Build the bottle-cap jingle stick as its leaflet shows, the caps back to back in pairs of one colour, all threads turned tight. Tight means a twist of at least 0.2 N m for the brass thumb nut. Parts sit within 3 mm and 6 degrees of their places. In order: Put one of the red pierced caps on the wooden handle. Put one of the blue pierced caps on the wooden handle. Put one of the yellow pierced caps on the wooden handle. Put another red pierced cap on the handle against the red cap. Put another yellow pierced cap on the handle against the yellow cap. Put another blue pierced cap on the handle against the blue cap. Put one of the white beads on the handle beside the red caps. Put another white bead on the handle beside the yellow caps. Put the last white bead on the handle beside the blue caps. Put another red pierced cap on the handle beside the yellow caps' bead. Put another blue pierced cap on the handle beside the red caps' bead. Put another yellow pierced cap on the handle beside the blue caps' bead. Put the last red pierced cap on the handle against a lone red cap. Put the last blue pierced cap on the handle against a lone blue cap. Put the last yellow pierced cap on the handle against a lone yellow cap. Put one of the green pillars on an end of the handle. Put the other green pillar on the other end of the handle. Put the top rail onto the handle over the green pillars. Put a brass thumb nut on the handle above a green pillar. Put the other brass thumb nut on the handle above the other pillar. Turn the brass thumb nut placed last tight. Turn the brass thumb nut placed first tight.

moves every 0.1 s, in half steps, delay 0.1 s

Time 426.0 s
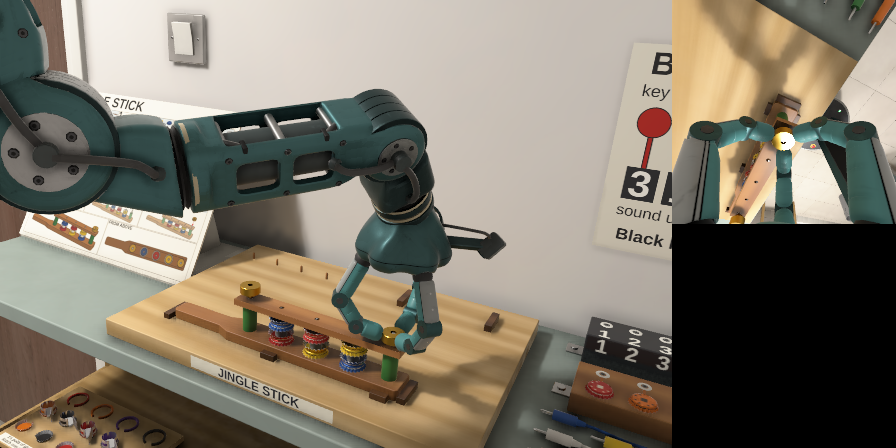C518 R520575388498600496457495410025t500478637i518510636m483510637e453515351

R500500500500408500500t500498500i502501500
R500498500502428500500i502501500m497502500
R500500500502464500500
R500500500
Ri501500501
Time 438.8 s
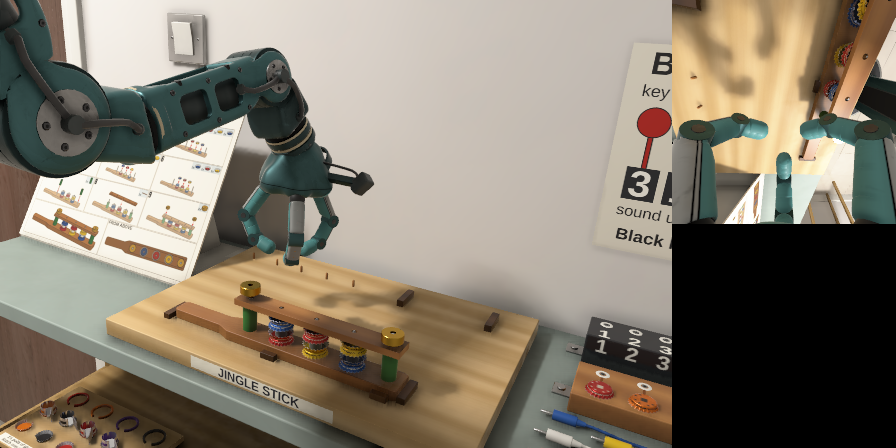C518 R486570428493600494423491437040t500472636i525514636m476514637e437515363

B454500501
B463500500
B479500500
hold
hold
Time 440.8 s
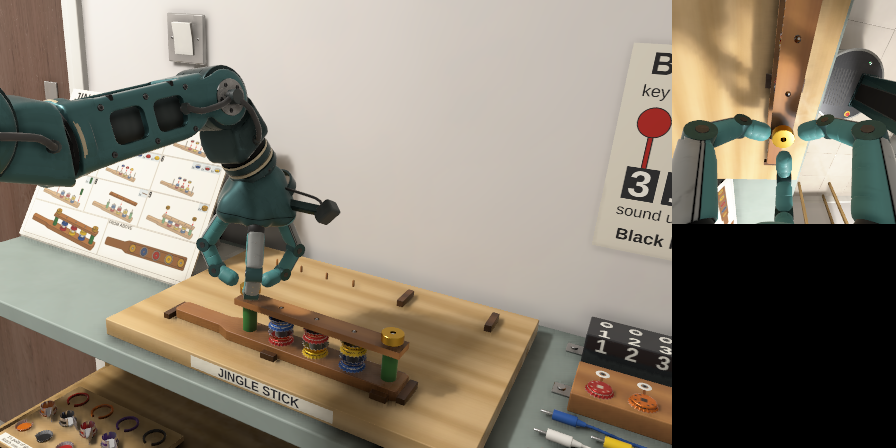C518 R477575412493600494423491437031t500476635i521512635m480512635e429514350

Rt500499501i501501502m498501501
Rm498501501
R500502500
Rt500503501i498499501m502499501
R500500500500502500500t500505500i496498500m504498500
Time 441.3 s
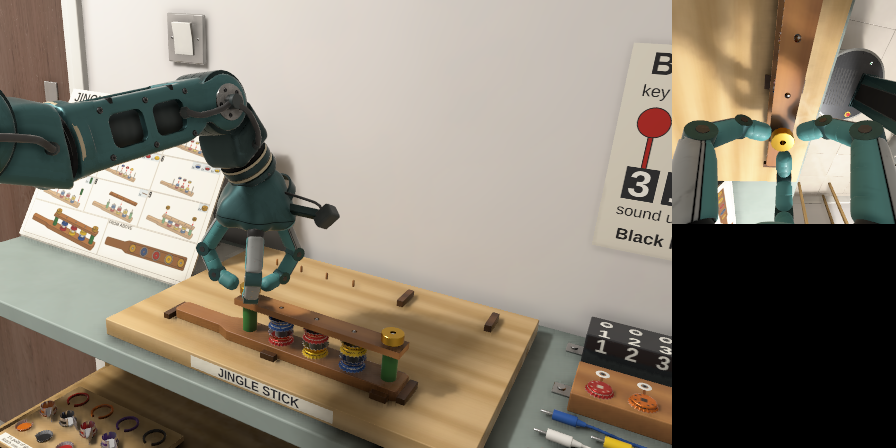C518 R477575412493600494423491437033t500475636i521512637m479512636e429515350

R500500500500512500500t500505500i495497500
R498500500500548500500t500504500i495497500m504497500
R498500500500584500500t500499500i495497500m504498500
R500500500500604500500i498499500m504498500
R500500500500612500500t500501499i497498498m502499499
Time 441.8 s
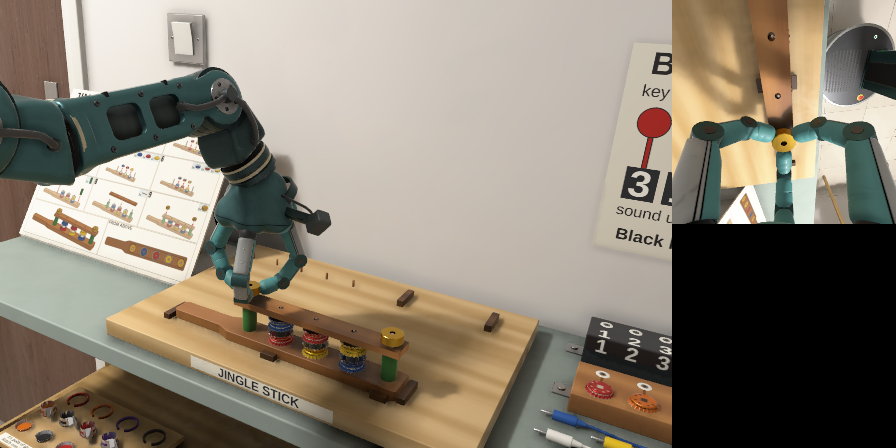C518 R477575412491600498404491474022t500479637i516509637m483510637e430513354

R500500500500614500500t500506496i494497495m506496495
R502500500500614500500t500510495i490494492m510494492
R502500502500614500500t500509494i490494492m512493491
R504498503500614500500t500508496m511493492
R502498500500612502500i491494494
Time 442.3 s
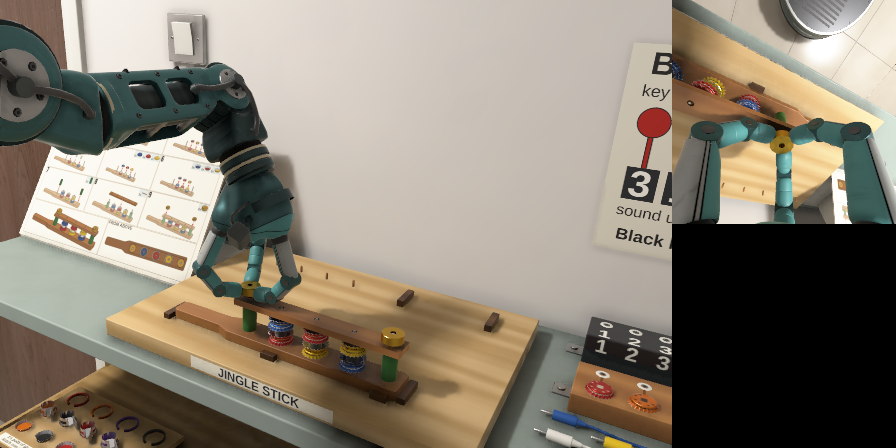C518 R476575412494600507429491570019t500481635i514508635m484509636e435504366

R502498498500614502500
R502498498500614502500m510493492
R502498500500614502500
R502498500502614502500
R502498498502614500500
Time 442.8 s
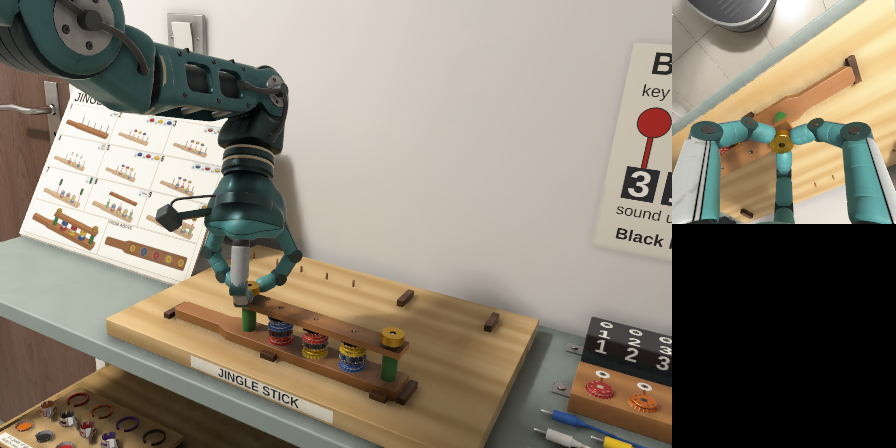C518 R477575413503600508523492597019t500480636i514508635m485509636e446493374

R500500498502614500500
R500500500502614502500t500508495i491494494m510493492
R502500500504616503500i492494495m510493493
R502498502504616501500i492494495m510493493
R500498502502614500500i492494495m510492493
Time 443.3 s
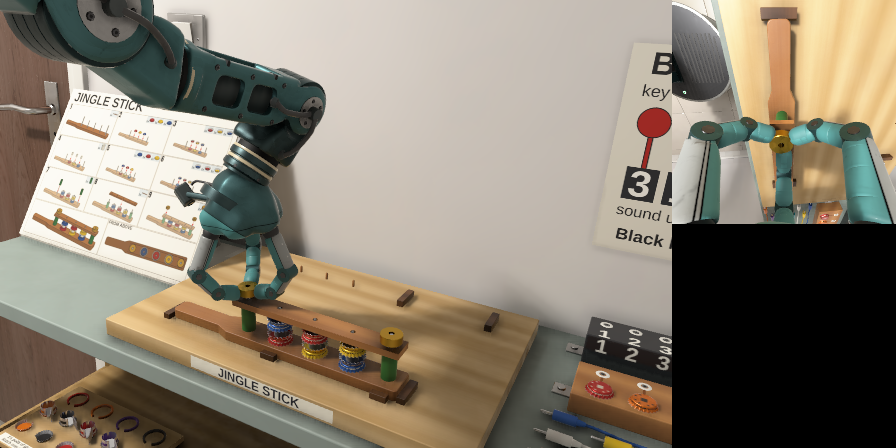C518 R477575412509600502595491530019t500480636i514508635m485509636e448497367

R500500502502614500500i492494495m510492492
R500500502502614500500i492494495m510492492
R498498500502614500500i492494495m510492492
R498498500502614498500i492494494m510492491
R498500502500614498500i492494494m510492491
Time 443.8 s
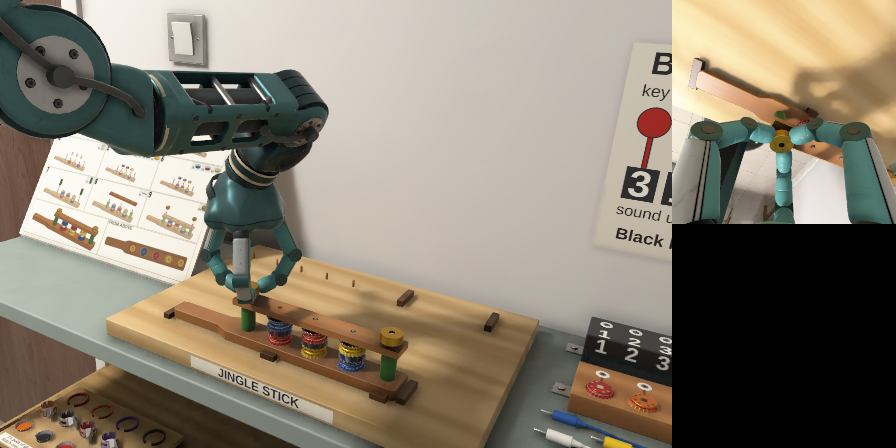C518 R478575412506600494574491433019t500480636i514508636m485509636e441508355

R498500502500614500500i492494494m510492491
R496498501500614500500i492494494m510492492
R496498501500614498500i492494494m509492492
R498498502500606498500i492493494m509491492
R497498504500568498500i492493494m509491492
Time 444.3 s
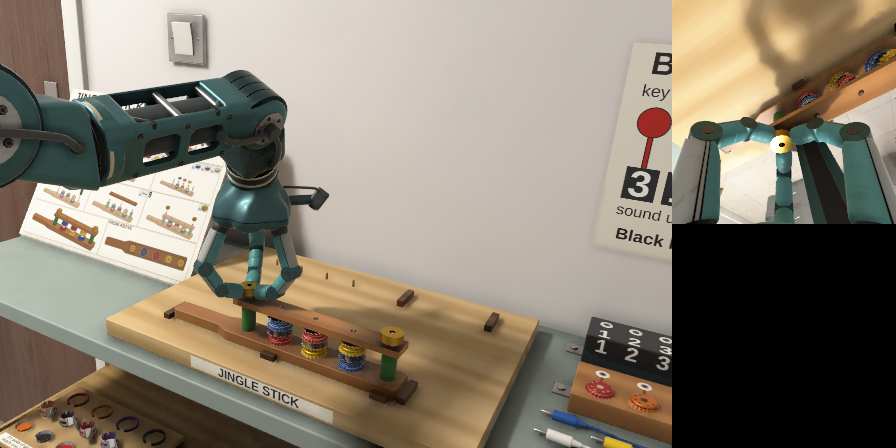C518 R477575412497600491481491402019t500480636i514508636m485509636e432514349

R499498504i492493494m509491492
R500498502500504498500i492493494m509491492
Ri492493494m509491492
Ri492493494m509491492
Rt500507496i494495496m507493494
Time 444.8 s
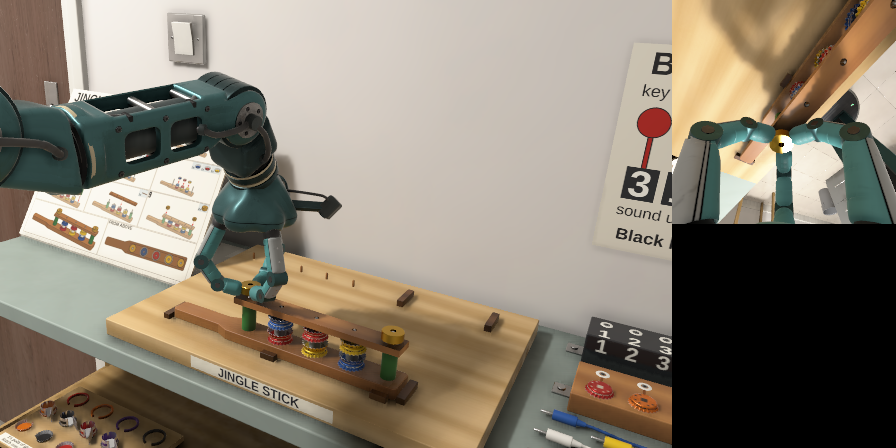C518 R477575412496600493461492408019t500480636i514508636m485509636e431515348

R498498502498496500500t500502499i498498499m503497498
R498498502498486500500t500499500i501500500m499500500
R498498500500452500500t500499500
R498500500500416500500t500498499i501501499m498501499
R498500500500394498500t500498499i501501499m498501499
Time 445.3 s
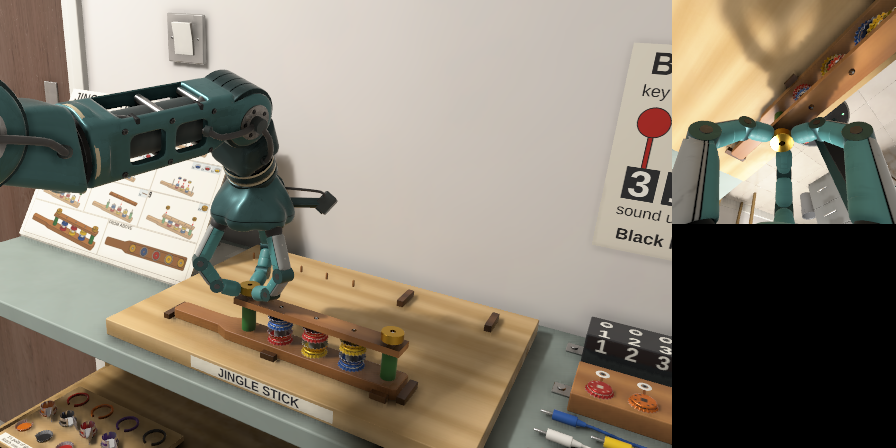C518 R477575412499600491493491401023t500478636i516509637m484509636e433514349

R500500502500388500500t500497499i502501499m497502500
R502500502500386500500
R504500503500386500500t500499500i501501499
R502500500500386500500
R500498500500386500500i501500500
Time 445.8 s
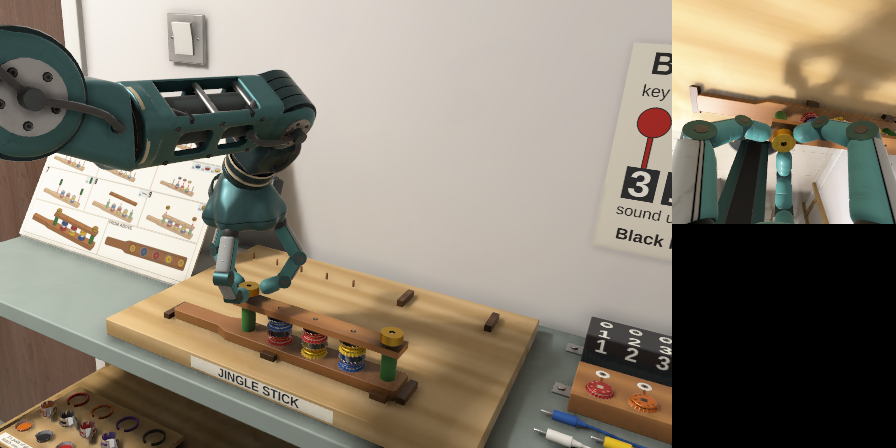C518 R477575412508600495581491443028t500475636i518511635m481511636e443506357

R500498500500386500500t500501501i502501501
R500500500500388500500m499501501
R500500500500388502500
R500498502498386502500
R500498502500386500500
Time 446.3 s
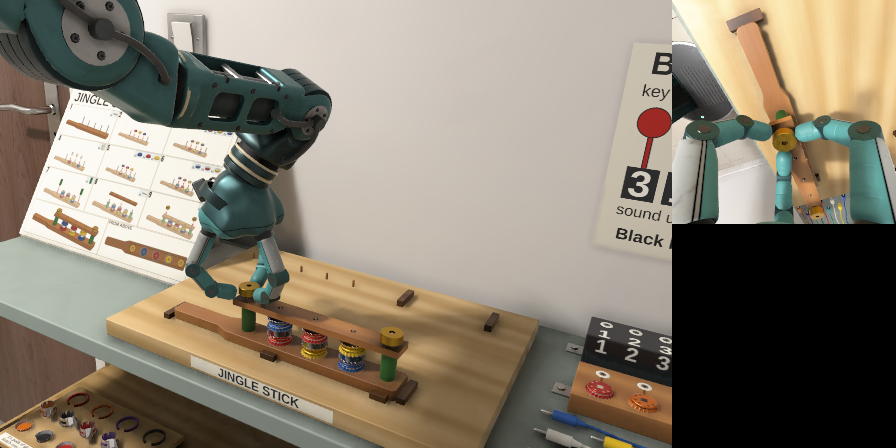C518 R478575412508600504591491541030t500476636i520512636m480512637e449494369

R498498502500386500500
R498500500500386500500
R500498502500386500500
R498500500500388500500
R500500500500388498500
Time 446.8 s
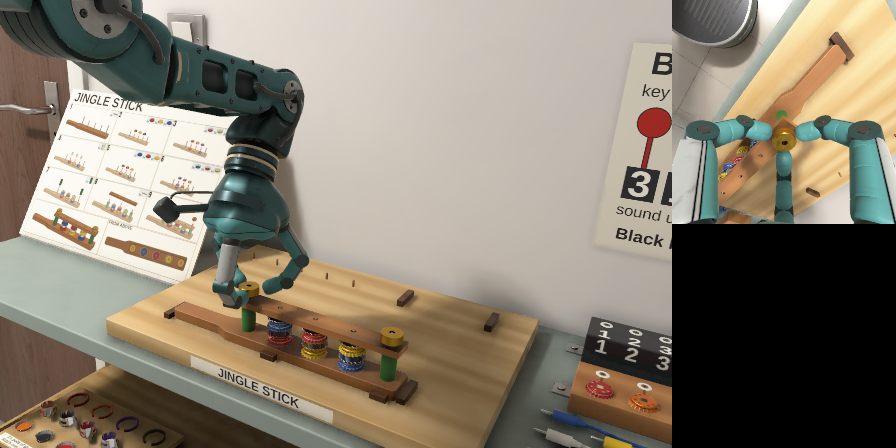C518 R477575413500600509511491599030t500476636i520512636m480512637e444494373

R498502500500386498500
R498500500500386498500
R498500500498388500500
R500500498498388500500
R500500500500386500500
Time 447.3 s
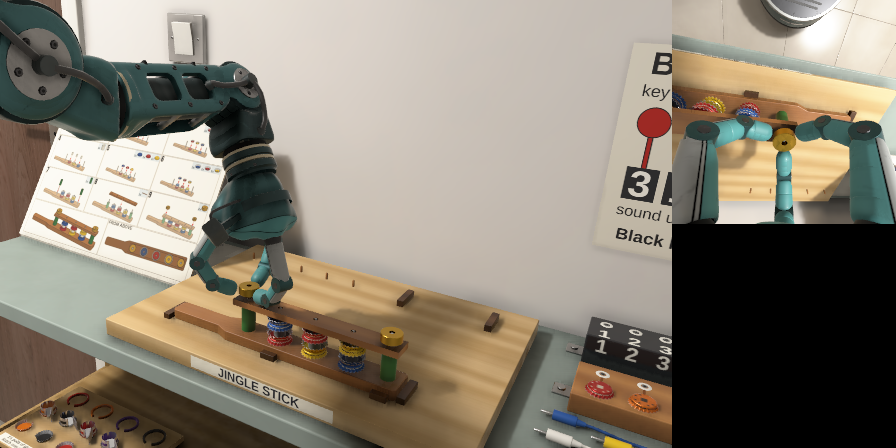C518 R477575412492600505421491560030t500476636i520512636m480512637e434506364

R498500498502386500500
R498500498500388498500
R500500498500388498500
R500500498500386500500
R500500498502394500500
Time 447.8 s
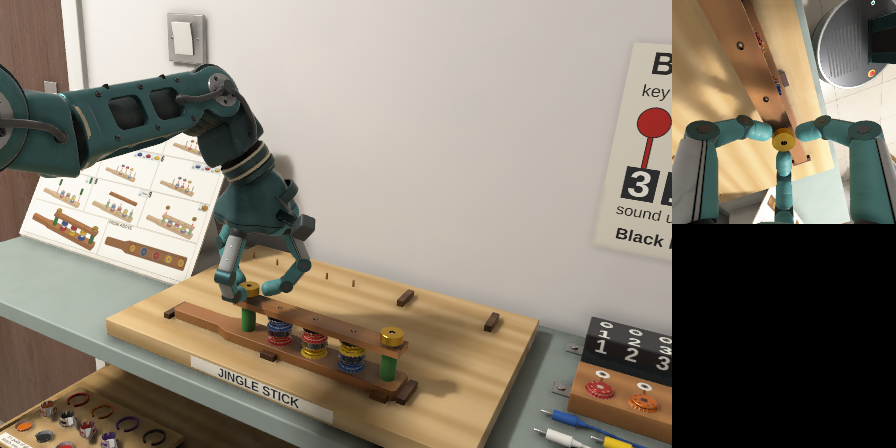C518 R477575412492600496408491462030t500476636i520512636m480512637e429514352

R502500500502434498500
R502500500500474498500
hold
hold
R500500500500504500500t500503500i498499500m503499500
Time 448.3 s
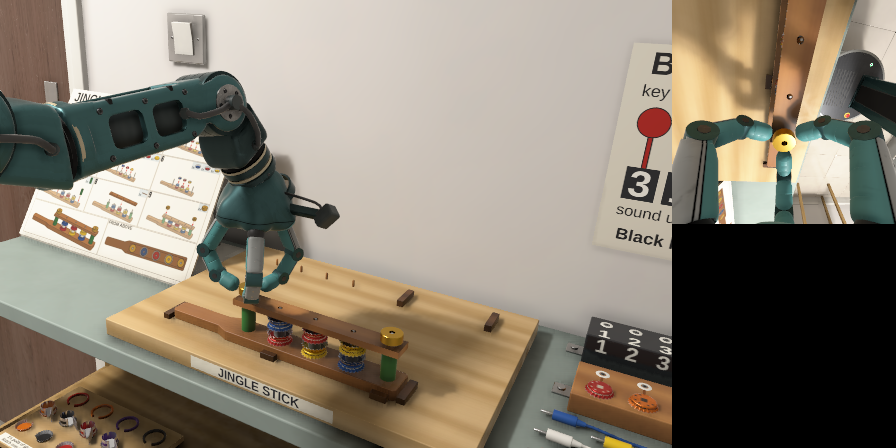C518 R477575412494600495423492436030t500476636i520512636m480512637e429515350

R500500498500514500500t500505500i496498500m504497500
R500500498500548502500t500505500
R500500500500584502500t500504500i496498500m505497500
R500500500500606500500t500499500i496498500m500500499
R500500500500612500500i499500500m501499499
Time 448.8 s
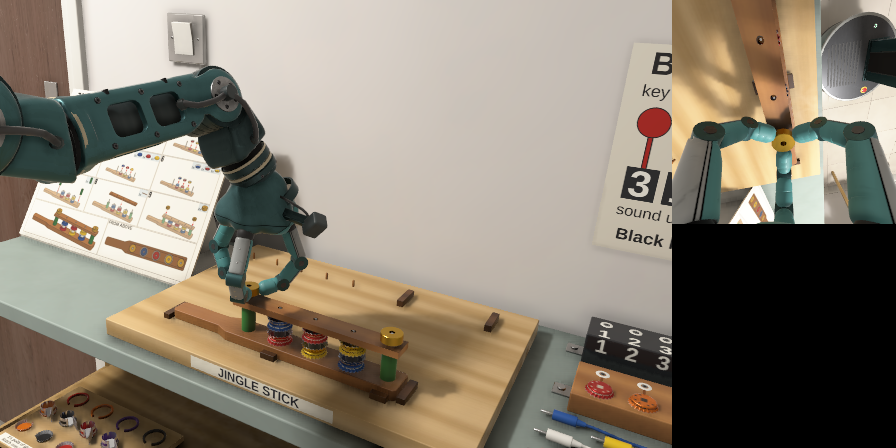C518 R477575412491600499402491484022t500481637i516509637m483510638e430513354

R500502500500612500500t500503497i496498497m506497496
R502500502498614500500t500508495i492496494m511494493
R502500502498614500500t500510494i489494492m514492491
R502498500500614500500
R502498500500614500500t500508495m512493492
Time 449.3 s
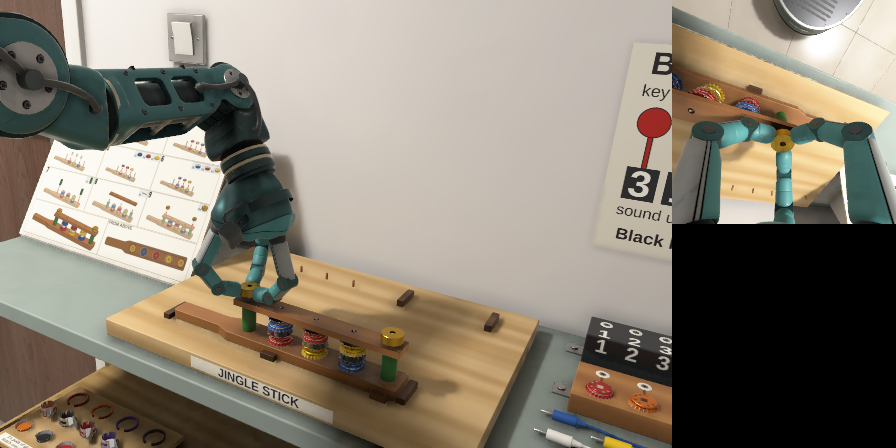C518 R477575412494600507436491576019t500481636i515509635m484509636e435504366

R502498500500614500500
R500498500500614502500
R500498500500614502500
R500498500500612500500
R500498498500612500500
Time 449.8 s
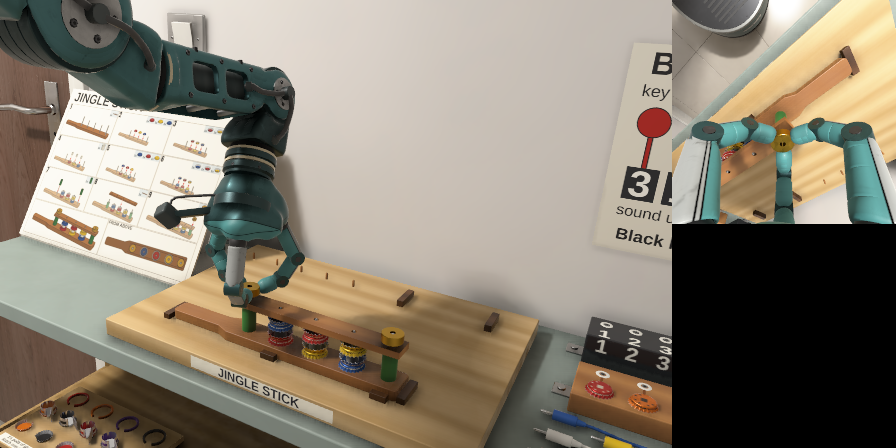C518 R477575413503600508533491594019t500481636i515508635m484509636e446493373

R500498498500614500500
R500498498500614502500
R500498500500614502500
R500500500500614500500
R500500498500614500500
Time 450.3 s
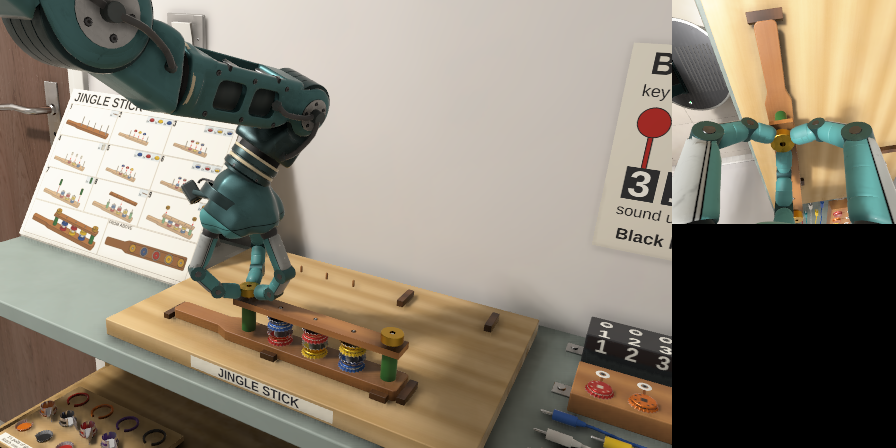C518 R477575412509600501598491519019t500481636i515508635m484509636e449496367

R498498498502612500500
R498498498502612500500
R500500500500614500500m511492492
R500500500500614500500m511492492
R498500500500614498500m511492492
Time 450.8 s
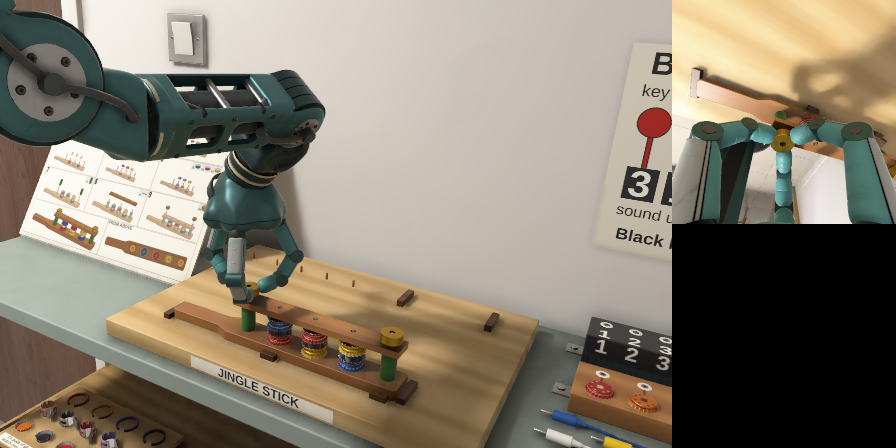C518 R477575412505600493567491426019t500481636i515508635m484509636e441508355

R498500500500614498500m511492492
R498498500500614498500m511492492
R498498500500614498500t500508496i490493493m511492492
R500498502500606498500i490493493m511492492
R499498504500568498500i490493493m511492492
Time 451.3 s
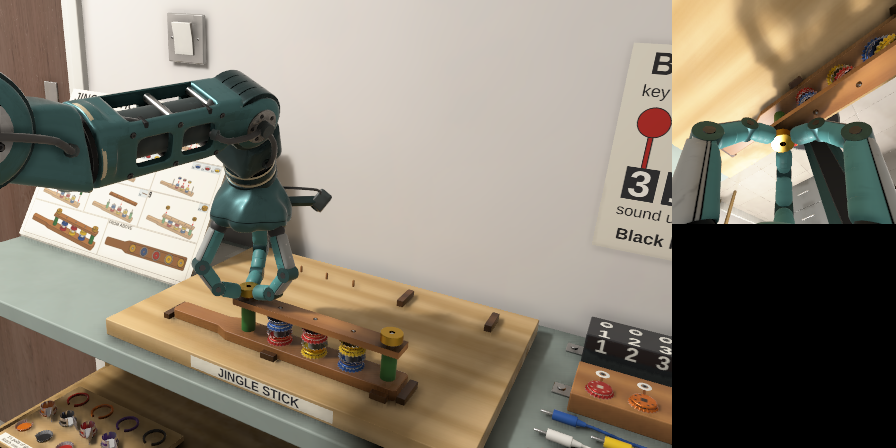C518 R477575412497600492472491404019t500481636i515508636m484509636e432514349

Ri490493493m511491492
Rt500508495i490493493m511492492
Ri490493493m511491492
Rt500506496i493495494m508493494
R500500500500496498500t500502499i497498498m503498498
R500500500498486500500t500499500i501500500m499500500
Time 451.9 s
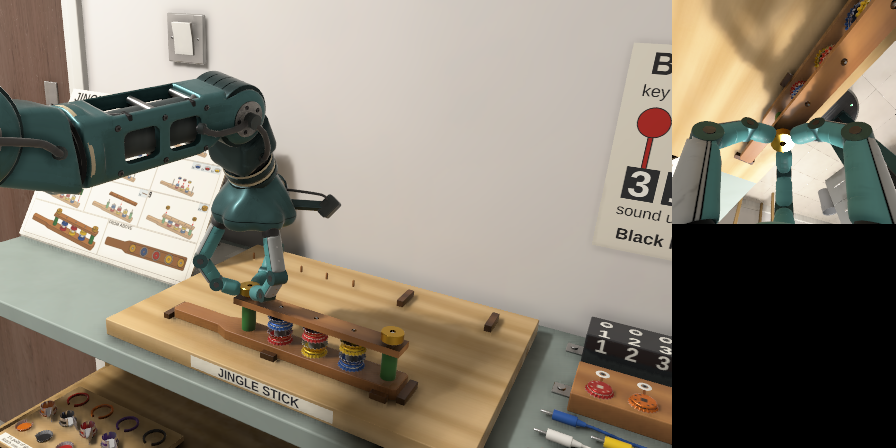C518 R477575412496600493462492408020t500481636i515509636m484509636e431515348

R498500500498452500500t500499500m499501500
R500500500498416500500t500498500i502501500m498501500
R500500500500394500500t500498500m498501500
R502500500500388500500t500496500i503501500m497502500
R500500500500386500500i502501499
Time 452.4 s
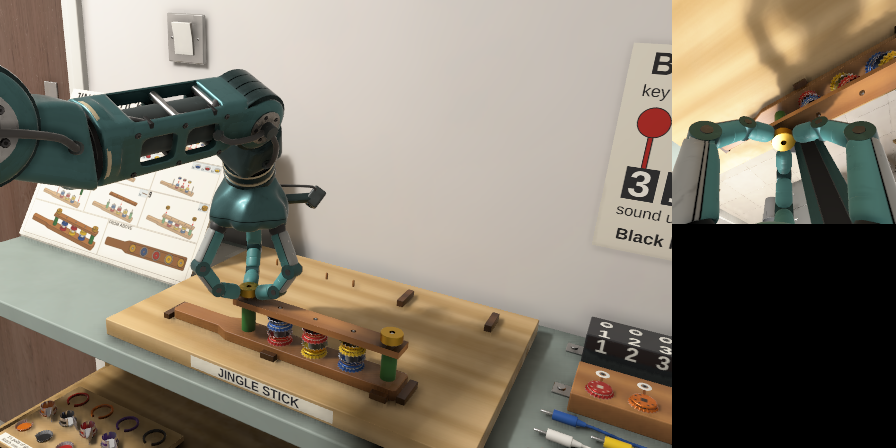C518 R477575412502600491523491403025t500478636i518510636m482510637e437512351

R502500500500386500500t500499500i502501500m498501500
R502500500502386500500i502501500
R500498500500388500500
R500498500500386500500
R500498502500386500500
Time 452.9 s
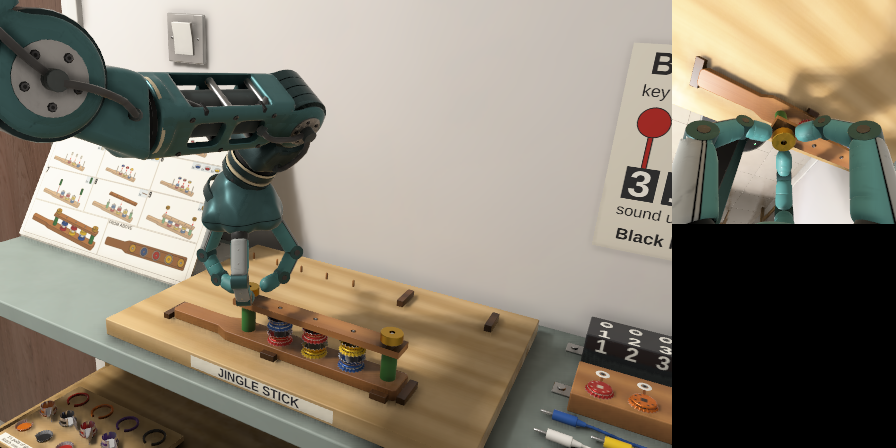C518 R477575412509600498595491470030t500476636i520512636m480512637e446502361

R500500502500386502500
R500500502498388500500
R500498502500388500500
R498498500500386500500
R500498500500386500500
